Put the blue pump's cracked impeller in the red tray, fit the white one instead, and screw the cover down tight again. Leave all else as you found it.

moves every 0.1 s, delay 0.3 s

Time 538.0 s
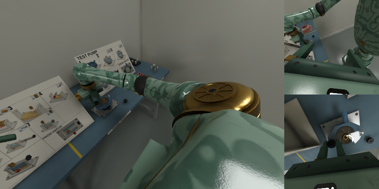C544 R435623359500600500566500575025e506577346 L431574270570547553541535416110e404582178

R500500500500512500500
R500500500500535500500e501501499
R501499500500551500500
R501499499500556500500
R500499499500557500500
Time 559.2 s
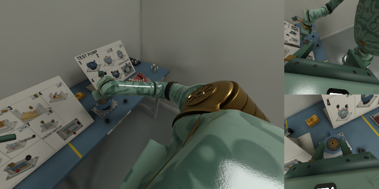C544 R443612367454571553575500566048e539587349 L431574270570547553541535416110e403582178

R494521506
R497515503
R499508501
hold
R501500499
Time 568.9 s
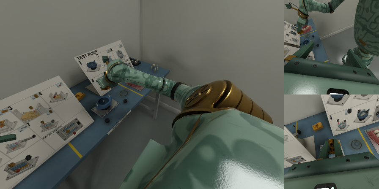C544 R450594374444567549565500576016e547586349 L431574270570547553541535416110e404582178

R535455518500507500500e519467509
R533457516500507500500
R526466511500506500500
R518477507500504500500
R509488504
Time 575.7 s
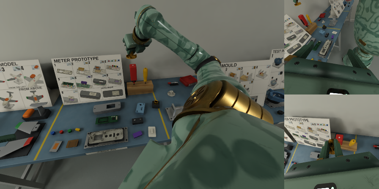C544 R490559393463571560587503550016e570558354 L431574270570547553541535416110e403582178

R562511524495520497500
R560513525496520497500
R559516527497520497500
R557521527498520497500e497519493
R555526526499520497500
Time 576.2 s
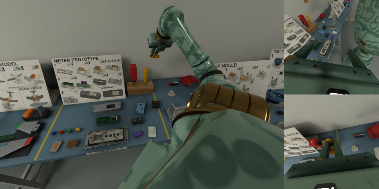C544 R523565406486579559598504518016e577569347 L431574270570547553541535416110e403582178

R552531525500520497500
R549535523501520497500
R547539520502520496500
R546542518503520496500
R545542518504519496500
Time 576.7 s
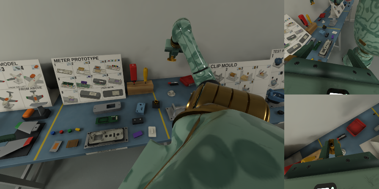C544 R552579420511581557598500481016e576579343 L431574270570547553541535416110e403582178

R545542518504519496500
R545542518505518496500
R544542518507518496500
R543540517508517496500
R541538516507515496500
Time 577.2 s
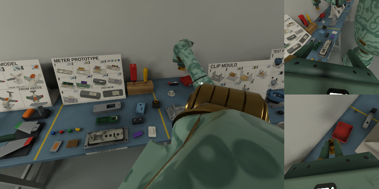C544 R577601431537577553585496447016e578584338 L431574270570547553541535416110e403582178

R532531513506512497500
R522521509505509498500
R512512504503505499500
hold
hold
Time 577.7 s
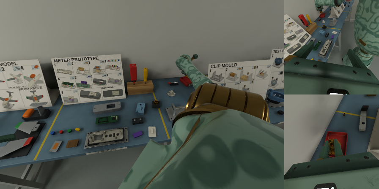C544 R598620440556568548566499425016e576582341 L431574270570547553541535416110e403582178

hold
hold
hold
R504509500
R508519501
R506522501
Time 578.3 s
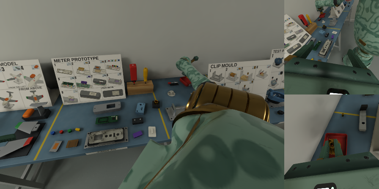C544 R600622440557567548564500423016e575581342 L431574270570547553541535416110e403582178

R502520500
R500517500
R501514500
R500509500
R500504499500500500516
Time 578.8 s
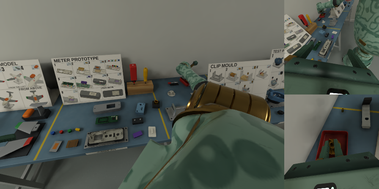C544 R602632441557566548564500423016e573581343 L431574270570547553541535416110e403582178

R500501499
hold
R500500500
hold
hold
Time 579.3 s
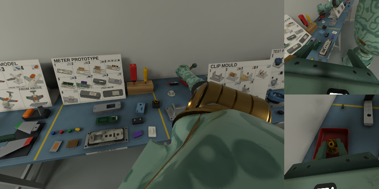C544 R602636441557566548564500423032e570582344 L431574270570547553541535416110e403582178

hold
R500487499500499500500
R498474498500498500500
R490466491500495500500
R481465482499491501500
R471469471498488501500e523517468
R464475463498487501500
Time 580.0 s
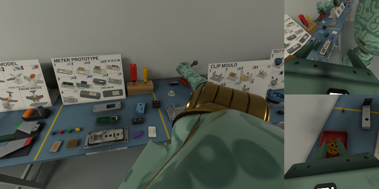C544 R601629440556567549566500425032e574582342 L431574270570547553541535416110e403582178

R459487460499488501500
R455497459500488500500
R453506460500487500500
R453512461500487500500
R454516463500487500500
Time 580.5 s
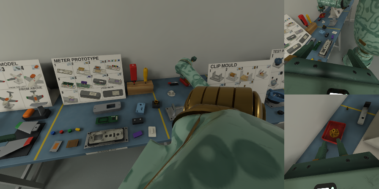C544 R583616422543568559581500442032e585591326 L431574270570547553541535415110e403582178

R458518466500488500500
R467517474501491500500
R476513482501493501500
R487508490
hold
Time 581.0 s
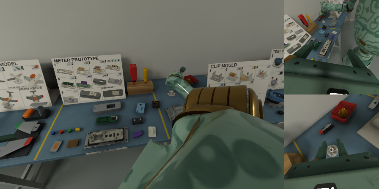C544 R560622402529567568593499462032e588599310 L431574270570547553541535415110e403582178

hold
hold
hold
R503507505500500500497
R506515510
R507519511
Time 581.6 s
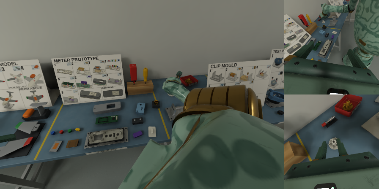C544 R555625399525567570594500466032e588600306 L431574270570547553541535416110e403582178

R507520509
R504516505
R501511502
R501506501
R501503500
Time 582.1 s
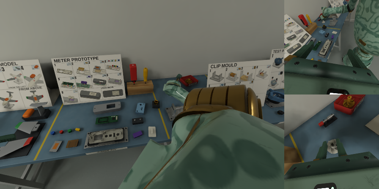C544 R558634403525567570594500466029e589599308 L431574270570547553541535416110e403582178

hold
hold
R500500500500500500471
hold
hold
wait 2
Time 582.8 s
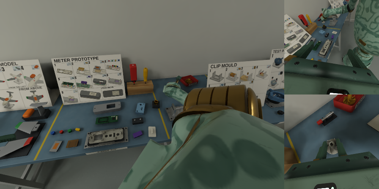C544 R558637404525567570594500466029e589599308 L431574270570547553541535416110e403582178

hold
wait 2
R499487500499498500500e501499501
R497472500498496500500
R495458500498492500500
R492449502497489500500
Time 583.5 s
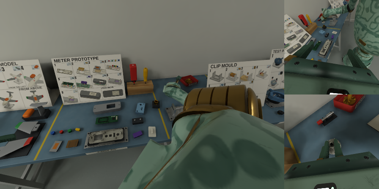C544 R558636404525567570594500467016e588599308 L431574270570547553541535416110e403582178

R490445502496487500500
R490443502497486500500e509480516
R490442502498486500500e506480518
R489441503498486500500e505478521
R489442503499486500500
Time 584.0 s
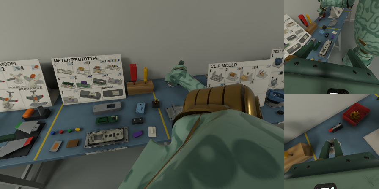C544 R554611404511571570599499485016e594591313 L431574270570547553541535416110e403582178

R490442502499486500500
R490442502500486500500
R489443502501487501500
R490444502501487501500
R490448502501488501500
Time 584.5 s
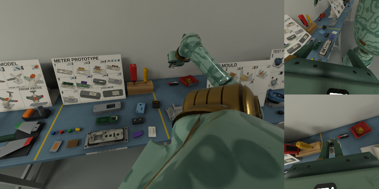C544 R549579406493573568599499512016e596579324 L431574270570547553541535416110e403582178

R492459502501490501500
R495472501502493500500
R498486500
hold
R500500500
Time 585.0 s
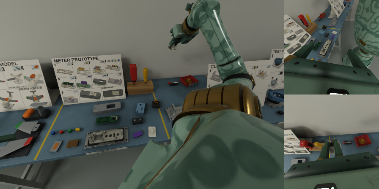C544 R543552407477571566594500533016e593565336 L431574270570547553541535416110e403582178

hold
hold
B499498498
B496495496
B494492493
B491488489
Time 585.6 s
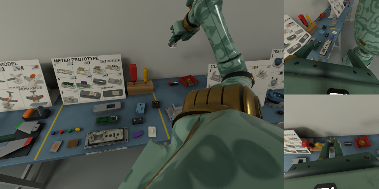C544 R543550407476571567594500534016e593564337 L431574270570547553541535416110e403582178

B489485486
B486482484
B484479481
B482476478
B480473476
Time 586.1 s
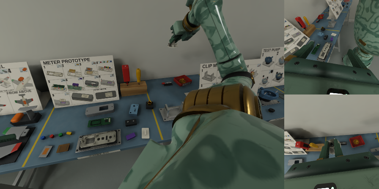C544 R543550407476571567594500534016e591564337 L431574270570547553541535416110e403582177

B478471474
B477470472
B475468471
B474466470
B473465468
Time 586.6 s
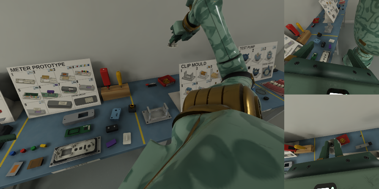C544 R543550407476571567594500534016e590564337 L431574270570547553541535415110e402582176

B472464467
B472464467
B472464467
B472464467
B473464468
